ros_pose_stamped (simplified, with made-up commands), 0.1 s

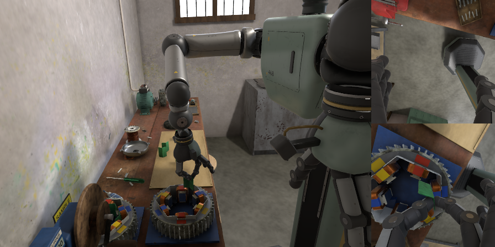R 415 -39 146, -12 -6 -99, -93 -35 13, 0, tips 0 -6 143, 23 78 145, 0 6 146, -23 78 145. L 303 451 400, 0 0 -100, 0 -100 0, 126, tips 0 76 145, 23 -74 147, 0 -74 147, -23 -74 147. Base. Camera 529 684 649, -13 -92 -38, -99 16 -4
right_pose: {position: {x: 0.4152, y: -0.0391, z: 0.1462}, orientation: {x: 0.821, y: -0.567, z: -0.030, w: 0.059}}
right_gripper: {position: 0.0000}
right_thumb: {thumb_x: 0.0000, thumb_y: -0.0065, thumb_z: 0.1435}
right_index: {index_x: 0.0230, index_y: 0.0776, index_z: 0.1449}
right_middle: {middle_x: 0.0000, middle_y: 0.0062, middle_z: 0.1456}
right_ring: {ring_x: -0.0230, ring_y: 0.0776, ring_z: 0.1454}
left_pose: {position: {x: 0.3027, y: 0.4512, z: 0.3995}, orientation: {x: 1.000, y: 0.000, z: -0.001, w: 0.001}}
left_gripper: {position: 0.1261}
left_thumb: {thumb_x: 0.0000, thumb_y: 0.0757, thumb_z: 0.1449}
left_index: {index_x: 0.0230, index_y: -0.0741, index_z: 0.1465}
left_middle: {middle_x: 0.0000, middle_y: -0.0741, middle_z: 0.1465}
left_ring: {ring_x: -0.0230, ring_y: -0.0741, ring_z: 0.1465}
base: {forward: 0.0000, left: 0.0000, turn_left: 0.000}

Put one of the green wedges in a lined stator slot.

right_pose: {position: {x: 0.4148, y: -0.0396, z: 0.1435}, orientation: {x: 0.820, y: -0.568, z: -0.031, w: 0.057}}
right_thumb: {thumb_x: 0.0000, thumb_y: 0.0219, thumb_z: 0.1237}
right_index: {index_x: 0.0230, index_y: 0.0777, index_z: 0.1448}
right_middle: {middle_x: 0.0000, middle_y: -0.0378, middle_z: 0.1088}
right_ring: {ring_x: -0.0230, ring_y: 0.0772, ring_z: 0.1456}
left_pose: {position: {x: 0.3026, y: 0.4509, z: 0.3996}, orientation: {x: 1.000, y: 0.000, z: -0.001, w: 0.000}}
base: {forward: -0.0001, left: -0.0001, turn_left: 0.000}
